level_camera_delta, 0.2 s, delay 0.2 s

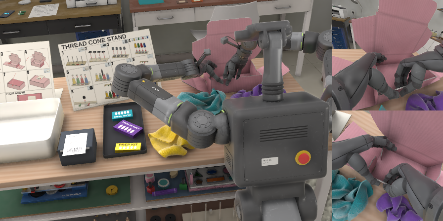R 228 807 1402, -28 86 -43, -15 41 90, 0, tips 18 40 122, 23 52 122, 4 57 123, -12 57 121, -27 58 109. L 192 786 1449, 75 64 17, 13 11 -99, 96, tips 16 14 121, 21 -109 121, 4 -111 121, -9 -112 119, -29 -109 99. Base. Camera 856, -3 56 83, 100 5 0

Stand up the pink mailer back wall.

R500498498499500500503t500499500i500501500m500502500r500503500l500503500 L499507502498500500500t499502499i500497499m500498500r496504502l501503503 B500500500
